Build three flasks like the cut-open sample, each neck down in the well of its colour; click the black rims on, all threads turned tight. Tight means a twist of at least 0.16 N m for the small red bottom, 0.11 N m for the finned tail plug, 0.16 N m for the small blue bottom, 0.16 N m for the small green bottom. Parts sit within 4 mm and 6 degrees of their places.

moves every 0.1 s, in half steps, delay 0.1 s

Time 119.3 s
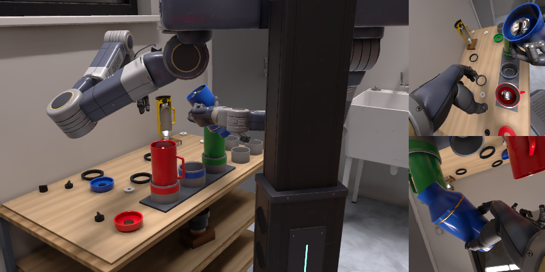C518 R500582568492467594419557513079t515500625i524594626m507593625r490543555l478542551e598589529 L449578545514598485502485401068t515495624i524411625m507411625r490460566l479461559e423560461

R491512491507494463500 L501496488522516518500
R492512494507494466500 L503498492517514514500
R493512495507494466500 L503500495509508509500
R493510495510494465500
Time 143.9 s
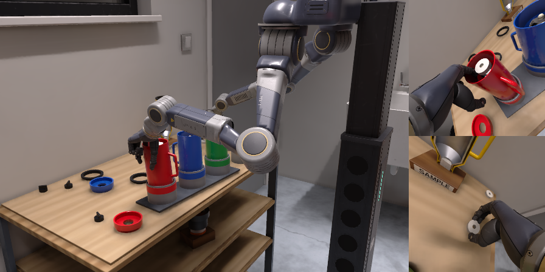C518 R498653688499600500427500568031t516521625i524567625m507567625r490543556l478542551e583573639 L453617525493600504563507422042t515482624i529426626m506424625r490459566l478461560e531582455

R495500494
hold
hold
L479508478t500501500i488501498m500499500
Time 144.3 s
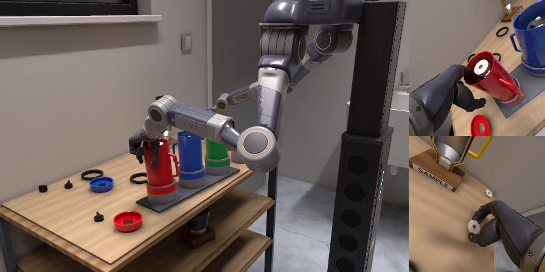C518 R499653688499600500427500568031t516521625i524567625m507567625r490543556l478542551e583573639 L454617525494600504563507422041t515482624i527427626m506424625r490459566l478461560e531582456

L485506480t500509500i487492498m500491500
L489506480t500518500i483482497m500483500
L490504483t500524500i481470497m500476500
L490502486t500522498i480467494m500478499
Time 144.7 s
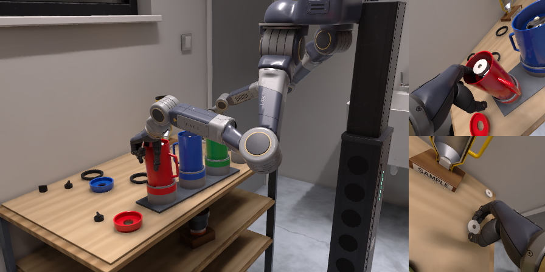C518 R498653687499600500427500568031t516521625i524567625m507567625r490543556l478542551e583573639 L455617524494600503563506423062t515494625i526422626m506412626r490459566l478461560e533583456

L491502489i481464492
L486502492i481458485m500494500
Li480457482
Li480455480
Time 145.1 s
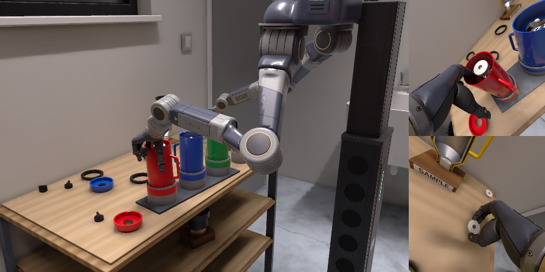C518 R498653687499600500427500568031t516521625i524567625m507567625r490543556l478542551e583573639 L457617523497600502564504423091t515512623i525418629m506393625r490459566l478461560e533583455

Li480453479
Li479452477
Li479452476
hold
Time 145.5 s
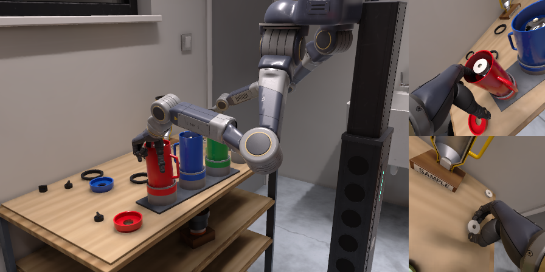C518 R498653687499600500427499568031t516521625i524567625m507567625r490543556l478542551e583573639 L457617523497600501564503423094t515512623i526413628m506393626r490459566l478461560e533582455

Lt500488502i492482495m500507500
Lt500482502i496497498m500512500
Li497498497
Lt500489500m500511500
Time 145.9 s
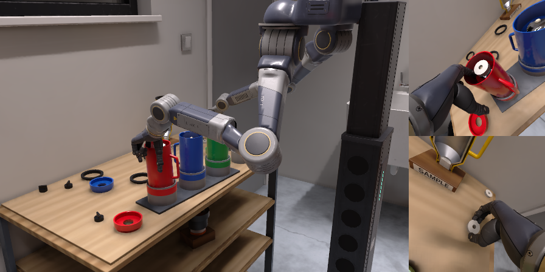C518 R498653687500600500427500568031t516521625i524567625m507567625r490543556l478542551e583573639 L456617523497600502564504423073t515499625i526419628m506402626r490459566l478461560e533582455

Lt500491500i497498498m500511500
Lt500497500i496501499m500512500
Lt500497500m500505500
Lt500502500
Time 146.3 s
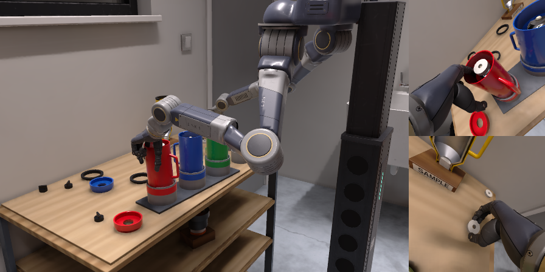C518 R498653687500600500427500568031t516521625i524567625m507567625r490543556l478542551e583573639 L456617523494600502565506424057t515490625i528420626m506416626r490459566l478461560e534583456

L489500495t500496500i496501499m500501500r500500499l500500499
Lt500498500i498499499m500503500r500501500l501500500
Li498498499
Li497498499r500500501
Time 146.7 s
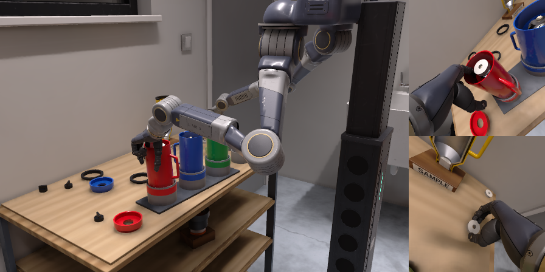C518 R498653687500600500427500568031t516521625i524567625m507567625r490543556l478542551e583573639 L456617523493600502565506424054t515488625i528421626m506417626r490460566l478461559e535583456

Li495497499
L493500495i495497498
L496498495i494497498
L500496493i494497498
L503494492i493498498
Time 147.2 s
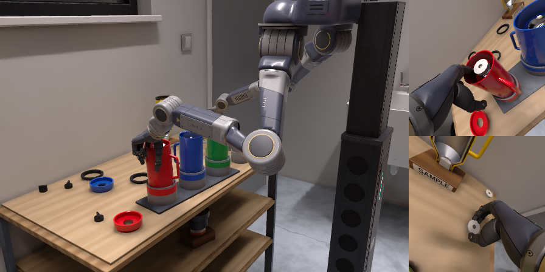C518 R498653687500600500427500568031t516521625i524567625m507567625r490543556l478542551e583573639 L456617523493600502565506424053t515488625i528420626m506419626r490460566l479461560e535584456

Rt503517496m499493497 L506492492i493500498
L507490493i492502498
L506490495i492504499
Li492505499
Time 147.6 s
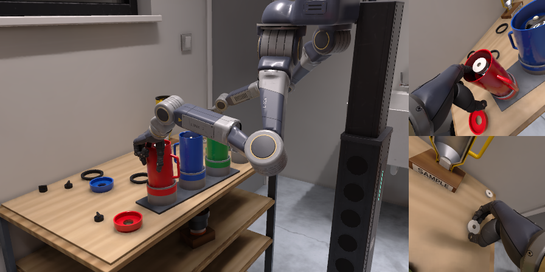C518 R498653688500600500427500568031t516521625i524567625m506566625r490543556l478542551e584573639 L458617522494600501565505424056t515488625i526414625m506419626r490460566l479461560e537584456

Li493506499
Li494507499
hold
L496492495i495507499
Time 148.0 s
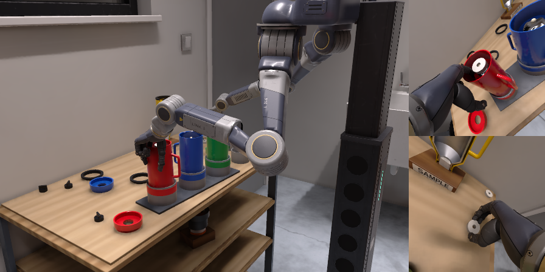C518 R498653688500600500427500568031t516521625i524568626m506566625r490543556l478542551e584573639 L459617522495600502566505425055t515488625i523416625m506419626r490460566l479461560e538584456

L497488493i496507498m500500499
Rt501516497m500494498 L497484493i496508498
L496480495
L497478498i497506499
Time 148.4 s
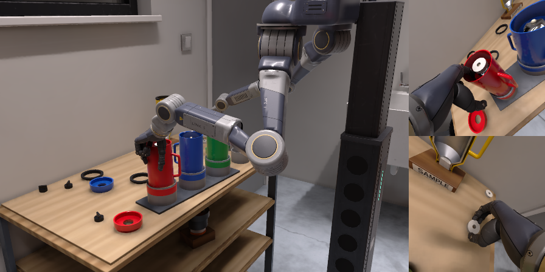C518 R498653688500600500427500568031t516521625i524567626m506566625r490543556l478542551e584573639 L459616522495600502566504425054t515488625i522418625m506419625r490460566l479461560e537584455

L498480496m501499500
L498480496
L500484497i498502500
L501490498i499501500
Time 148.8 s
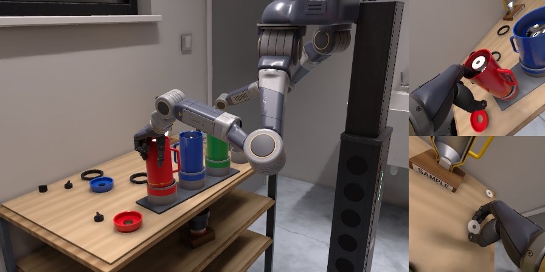C518 R498653687500600500427500568031t516521625i524567626m506566625r490543556l478542551e584573639 L458613522495600502567505426052t515488625i520422625m506419625r490460566l479461560e536583455

L501492498m501500501
Li500499500
L503496500
Li501499500
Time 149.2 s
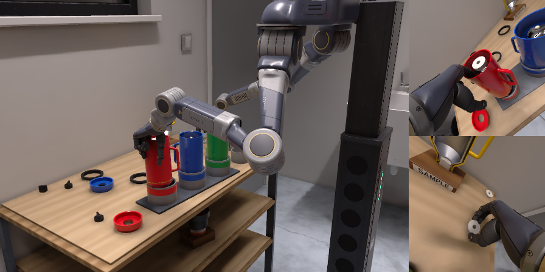C518 R498653687500600500427500568031t515521625i524567626m506566625r490543556l478542551e584573639 L458612522494600501567505426052t515488625i520422625m507418626r490460566l479461560e536583455

L504498501503500502500i501498501e509510509
L507502500507500505500i502498501e533540540
L506500499510500510500i502498500e549564579
L502494501511502513500i502499500e550574619
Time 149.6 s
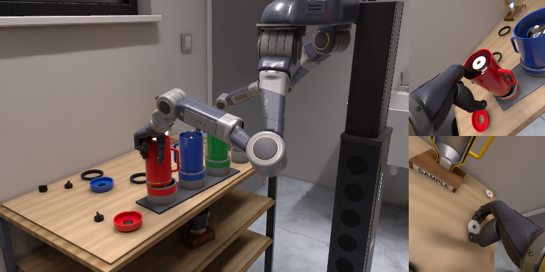C518 R498653687500600500427500568031t515521625i524567626m506566625r490543556l478542551e584573639 L458612522493600502567506426053t515488625i521420626m507418626r490460566l479461560e539587458

L507502497509500509500i502498500m499500500e546568650
L517516497506500502500i502498500e534544625
L514516498e518518564
L506510499e505504523
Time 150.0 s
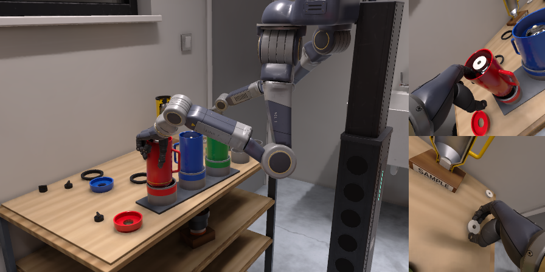C518 R498653687500600500427500568031t515521625i524567625m506566625r490543556l478542551e584573639 L460614521487599509566516427053t515488625i524420626m506418626r490460566l479461560e550600486

L503510500i501497499e502502511
L502510501e502502511
L502510501
L502508501
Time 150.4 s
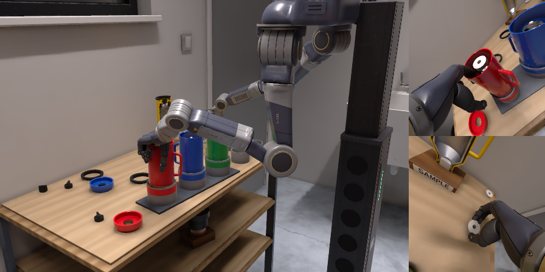C518 R498653687500600500427500568031t515521625i524567626m506566625r490543556l478542551e584573639 L460617521487599509566516426054t515488625i524419625m506418626r490460566l479461560e551601491

L503506500
L503506500e501502513
hold
Li500497501
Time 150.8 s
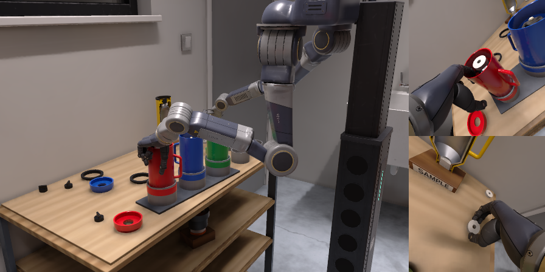C518 R498653687500600500427500568031t516521625i524567626m506566625r490543556l478542551e584573639 L460619521487599509566516427054t515488625i524419625m506418626r490460566l479461560e552602494

hold
hold
R502474484497502493500 L503498500
R501448464496502488500
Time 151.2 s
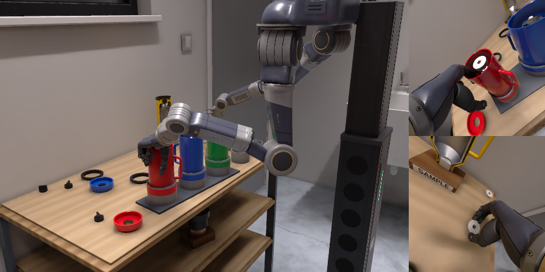C518 R498653687500600500427500568031t516521625i524567626m506566625r490543556l478542551e584573639 L460619521487599509566515426054t515488625i524420626m506418626r490460566l479461560e552602494

R501434447496502488500
R505434430495502489500 Li500496500
R508434423496502492500
R509436418e519498508
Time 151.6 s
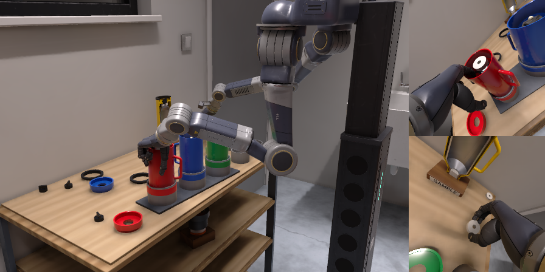C518 R498641676509600497428508569031t516521625i524567626m506566625r490543556l478542551e589572642 L460619521487599509566515426054t515488625i524419626m506418626r490460566l479461560e552602495

R510438417
R510438417500498500500
R511440415
R514442414500498503500
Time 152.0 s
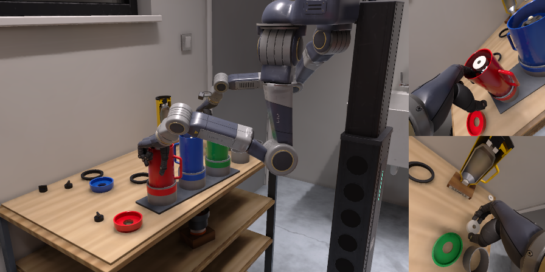C518 R500627658510599497429509569031t516521625i524567626m506566625r490543556l478542551e593573643 L460619521487599509566515426054t515488625i524419626m506418626r490460566l479461560e552601495

R515444413501498506500e503504500
R515446413501498506500e494500498 Li500495500
R515448413e486500495 Li500495499
R515450410500498503500e479500492
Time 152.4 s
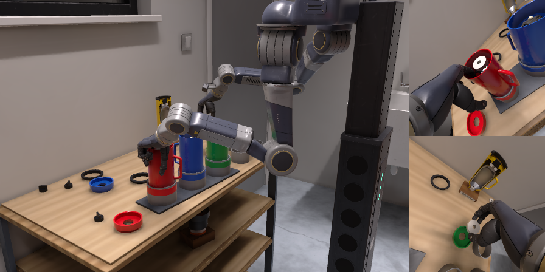C518 R502615639506600498428506569031t516521625i524567626m506566625r490543556l478542551e594574643 L460619521487599509566515426054t515488625i524419626m506418626r490460566l479461560e552602495

R518450410502498504500t500516497e474500491
R519452408500498503500e466498488
R520456409500498503500e462496485
R520460409500498503500e456496479
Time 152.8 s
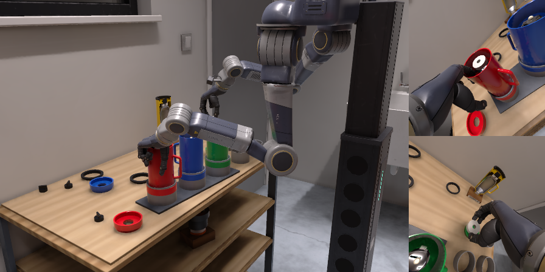C518 R505605622504600499427503568031t515521625i524567625m506566625r490543556l478542551e589575640 L460619521487599509566515426054t515488625i524418625m506418626r490460566l479461560e552602494

R522468407500500503500e452498474 Li501498501
R523476409500500503500e452500468
R520498423e465506470
R518518444499498502500
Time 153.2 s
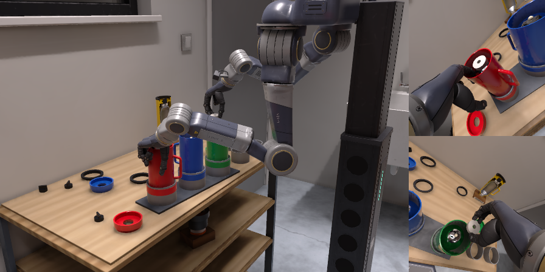C518 R510597599500600500426500568031t515521625i524567625m506566625r490543556l478542551e579574635 L460619521487599509566515426054t515488625i524418625m506418626r490460566l479461560e552601495

R511516471 Li500497500
R506504492500500500500
hold
hold
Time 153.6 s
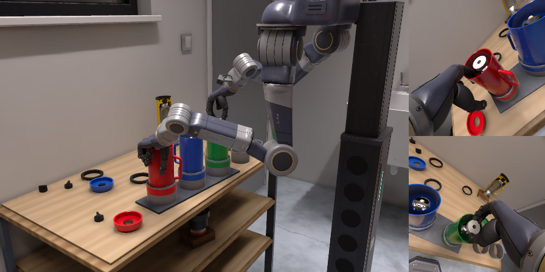C518 R512599591500600500426500567031t515521625i524567625m506566625r490543556l478542551e576576631 L460619521487599509566515426054t515488625i524419626m506418626r490460566l479461560e552602494

hold
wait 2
R503498502
hold
hold
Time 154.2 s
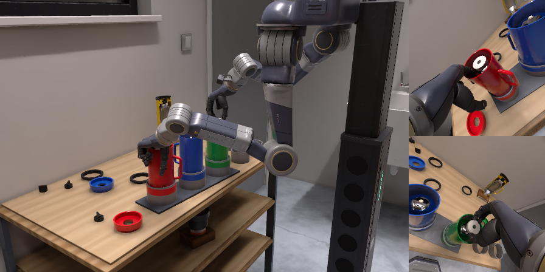C518 R512599591500600500426500567031t515521625i524567625m506566625r490543556l478542551e576576631 L460619521487599509566515426054t515488625i524419626m506418626r490460566l479461560e552602495

hold
R500514500
R500528500
R500528500t502516497
R503522500 Li500497499
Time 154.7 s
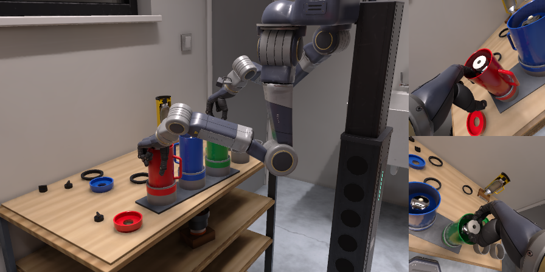C518 R511602591500600500426500567031t515521625i524567625m506566625r490543556l478542551e578577631 L460619521487599509566515426054t515488625i524419626m506418626r490460566l479461560e552602495

R503516500
R502512501
Li500498500
hold
